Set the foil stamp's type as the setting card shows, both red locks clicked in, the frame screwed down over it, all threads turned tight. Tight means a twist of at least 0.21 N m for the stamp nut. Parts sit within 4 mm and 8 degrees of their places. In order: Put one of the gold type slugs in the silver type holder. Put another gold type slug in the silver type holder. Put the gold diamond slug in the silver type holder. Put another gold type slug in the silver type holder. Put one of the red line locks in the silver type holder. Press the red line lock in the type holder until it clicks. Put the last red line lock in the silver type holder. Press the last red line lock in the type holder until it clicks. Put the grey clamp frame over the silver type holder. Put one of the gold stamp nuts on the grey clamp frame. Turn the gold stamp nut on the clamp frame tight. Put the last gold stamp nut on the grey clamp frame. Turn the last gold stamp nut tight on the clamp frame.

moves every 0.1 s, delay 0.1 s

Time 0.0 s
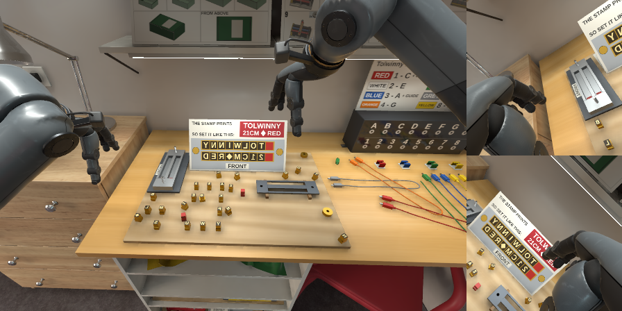C538 R525552355499600500482500598096t517487622i529606624m506607625r482607621e600545296 L420574345500600500518500402096t517513622i529394623m506393625r482393621e379575259 E489538

hold
R508503502498502499500
R520508506494505497500
R533514511489509495500
R544520515486512494500
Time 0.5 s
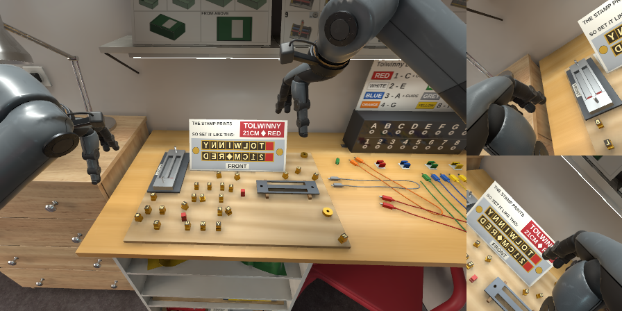C538 R531554357502600493487507599096t517487622i529606623m506607625r482607621e601545295 L420574346500600500518500402096t517513622i529394623m506393625r482393621e379575259 E489538

R549523516484513494500
R550524516483513494500e502495497
R549526516483513495500e501494498
R547528515484513496500e499498501
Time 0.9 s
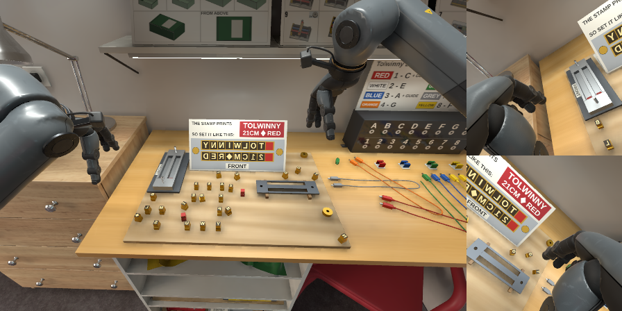C538 R553564362506594468508532595096t517487622i529606623m506607625r482607621e602544293 L420574345500600500518500402096t517513622i529394623m506393625r482393621e379575259 E489538

R538528512486511497500e496499505
R525526509489508498500e495501506
R513517505493505499500
R504507501
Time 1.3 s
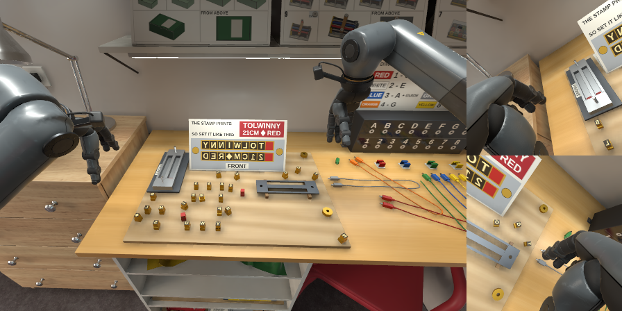C538 R567576366503586449522550584096t517487622i529606623m506607625r482607621e601543295 L420574345500600500518500402096t517513622i529394623m506393625r482393621e379575259 E489538

hold
hold
hold
Rm500498500
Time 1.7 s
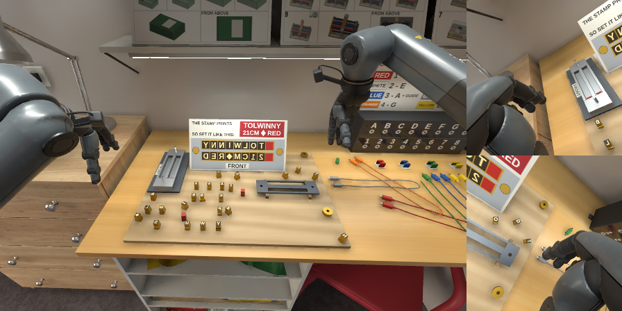C538 R568576366503585448523550583096t517487622i529606623m506607625r482607621e601544295 L420574346500600500518500402096t517513622i529394623m506393625r482393621e379575260 E489538

Rm500481499r501490501
Rm500456486r504458495
Ri500499500m500444464r505437468
Rm500458457r504448448
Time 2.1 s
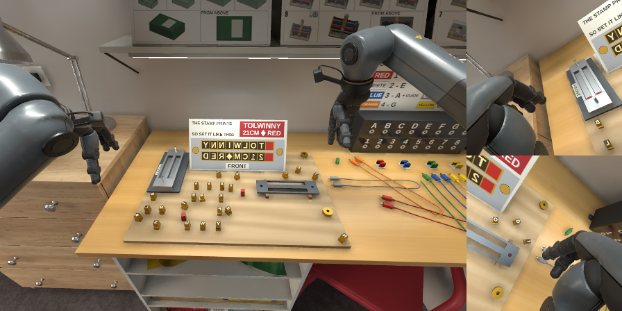C538 R568576366503585448523550583086t517487622i529606624m506574618r485579620e601544295 L420574345500600500518500402096t517513622i529394623m506393625r482393621e379575259 E489538

Rm500481468r501476454
Rr500496476
Rm500498494r500500492
Ri500499501m500500496
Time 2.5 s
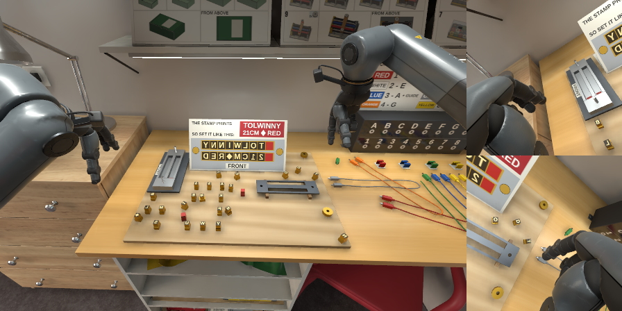C538 R568576366503585448523550583071t517487622i529605624m506544579r487540569e601544295 L420574345500600500518500402096t517513622i529394623m506393625r482393621e379575259 E489538

R493502497502500500500t500506502i499489502
R481507492504501500500t500511502i498483502
R469512486506502500500t500512501i499486500
R460515482508503500500t500512500i499491499
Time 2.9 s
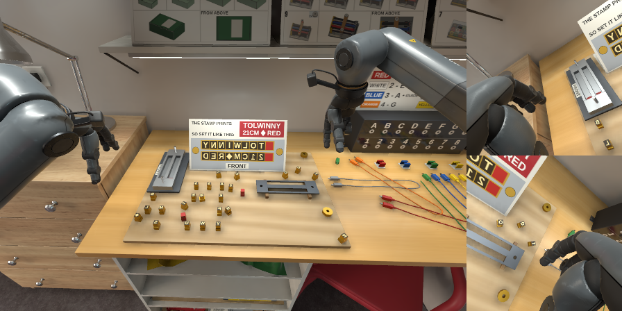C538 R562579364502587451524547585057t517495624i528592626m506544575r487540567e601544294 L420574345500600500518500402096t517513622i529394623m506393625r482393621e379575259 E489538

R456517480508503500500t500510500i499491500
R454517481509503501500t500512500i499488500
R454518481509503501500t500512500i499488500
R455519481509503500500t500510500i499488500
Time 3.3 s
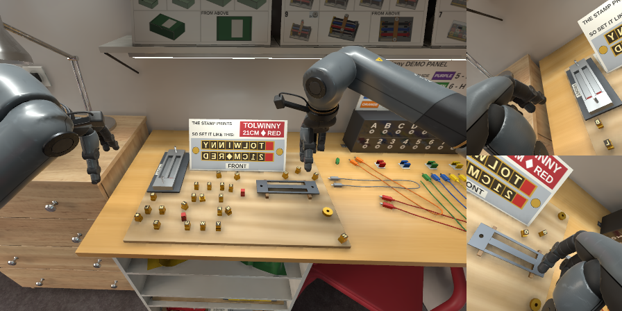C538 R542586357500593463528535589036t517509624i526579625m506544575r487540567e602547294 L420574346500600500518500402096t517513622i529394623m506393625r482393621e379575259 E489538

R455519480509503500500t500509500i499488500
R455518481509503500500t500508500i500495500
R455519481509504500500t500508500i500495500
R455521481509504500500t500510500
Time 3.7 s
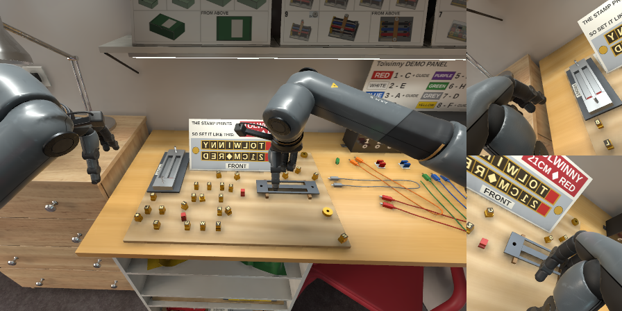C538 R522595349500597476533523592020t517520624i525567625m506544575r487540567e597551300 L420574345500600500518500402096t517513622i529394623m506393625r482393621e379575259 E489538

R455521481509503500500t500507498i499489497m500500498r500500499
R456522481509503500500t500501500i500499500m500500499e466508521
R457525482509503500500t500501500i500499500e463499521
R459528483509503500500t501511498i500492498m500500499r500500498e460493520
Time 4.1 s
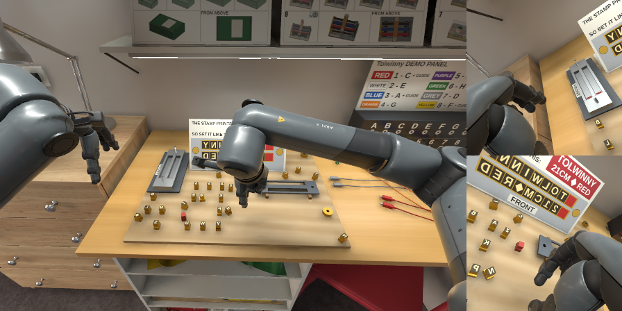C538 R502605341499599489538510592010t517526623i525562624m506544574r487540566e584556309 L420574345500600500518500402096t517513622i529394623m506393625r482393621e379575259 E489538

R467527486508502499500t500501500i500502500m500500501r500500501e463492516
R479523491506502499500t499500501r500500501e473493511
R490516495503501500500t499496501e485497505
R497506498e494500501
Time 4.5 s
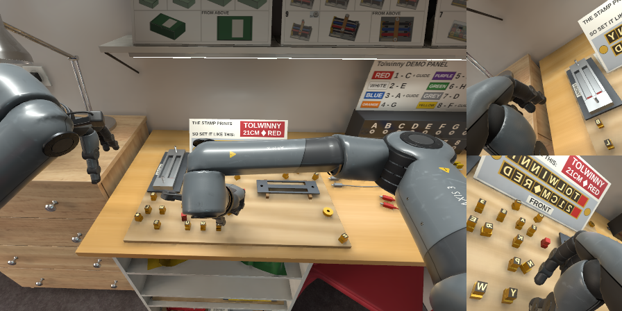C538 R490615336501600500541500591008t517529624i525563624m506544575r487540567e568553316 L420573345500600500518500402096t517513622i529394623m506393625r482393621e380575260 E489538

Re500500500
hold
hold
R498501501
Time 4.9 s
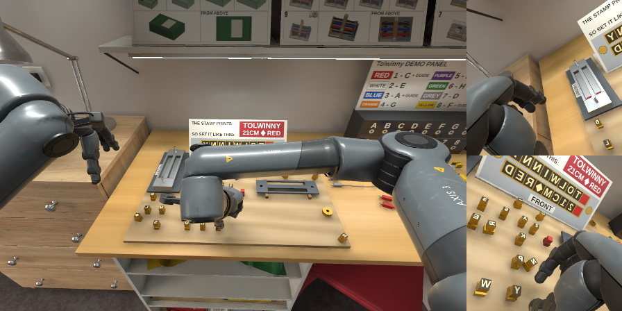C538 R489617336500600500541500591009t517528623i525565625m506544575r487540567e567554316 L420574345500600500518500402096t517513622i529394623m506393625r482393621e379575259 E489538

R495504503500500501500
R493507504
R493509504
R494512503
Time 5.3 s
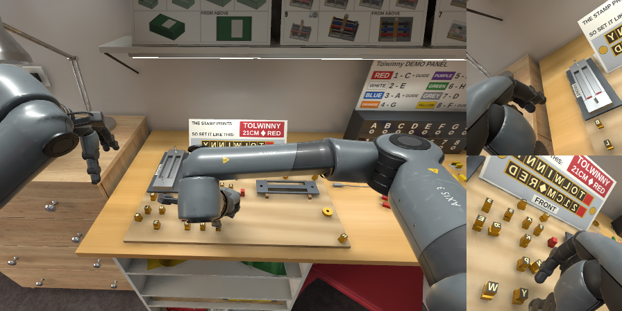C538 R487619337500600500541500591009t517528623i525565625m506544575r487540567e565555317 L420574345500600500518500402096t517513622i529394623m506393625r482393621e379575259 E489538

R496515501
R499514500
R500510500
R500506500
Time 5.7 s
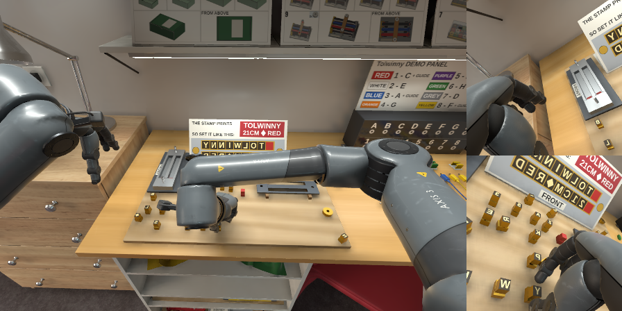C538 R486625338500600500541501591009t517528623i525565625m506544575r487540567e563557317 L420574345500600500518500402096t517513622i529394623m506393625r482393621e379575259 E489538

hold
hold
Ri500501500
Rt500505500i500496500
Ri500496500
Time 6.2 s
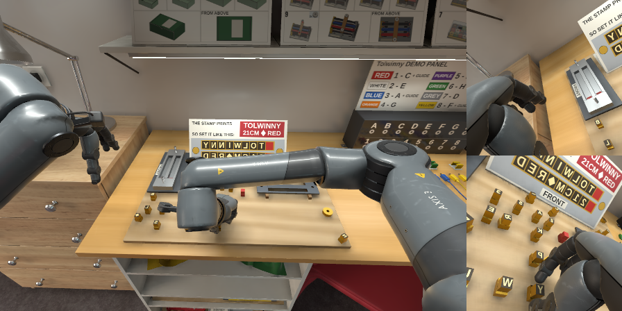C538 R486626338500600500541500591009t517529623i525565625m506544575r487540567e563558317 L420574345500600500518500402096t517513622i529394623m506393625r482393621e379575259 E489538

hold
Rt500504500i500496500
Rt500504500i500496500
Rt500504500i500498500
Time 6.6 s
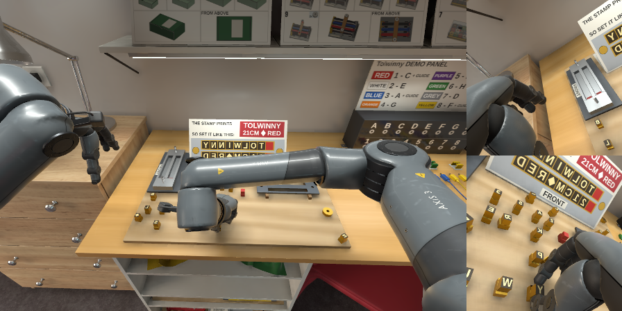C538 R486626338500600500541500591002t517534624i525560625m506544575r487540567e563558317 L420574345500600500518500402096t517513622i529394623m506393625r482393621e379575259 E489538

R500491500t501502499i500497499
R501477500t501507497i499493497m500500497r500500498
R507474499500506500500t502511496i499488495r500500497e504482501
R517482496499516500500t501512496m500500497e502478501
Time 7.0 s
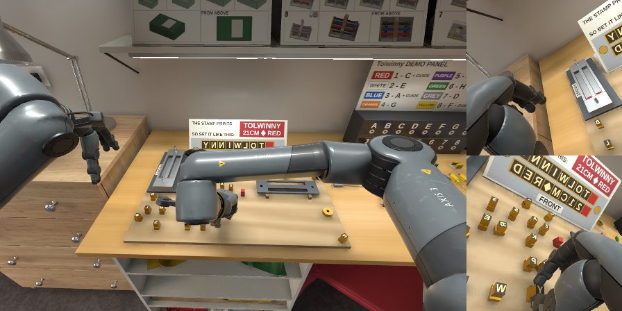C538 R486619338499600500542500591000t517535623i525559624m506544574r487540566e563556317 L420574345500600500518500402096t517513622i529394623m506393625r482393621e379575259 E489538

R530491495499526500500i499489496m500500497r500500497e503476499
R540495494500535500500m500500497r500500497e506472498
R546497493500539500500t503511496m500500497e508470496
R548498493499540500500t504511497m500500497r500500497e512469493
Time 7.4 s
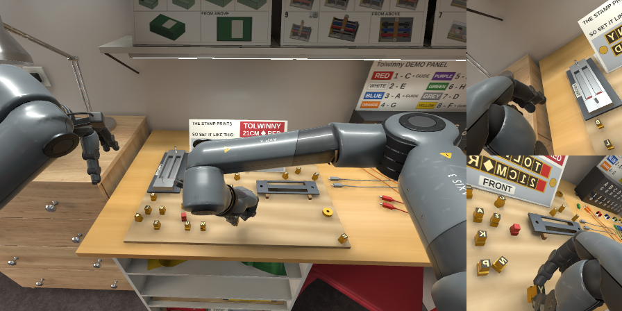C538 R500616335499600500576501565000t515536623i525558624m506544570r487540562e566545317 L420574345500600500518500402096t517513622i529394623m506393625r482393621e379575259 E489538

R548499492499541499500e514468491
R547499492499541499500m500500497r500500497e517477490
R546499493499541500500e524492489
R547500492499540500500m500500497r500501498
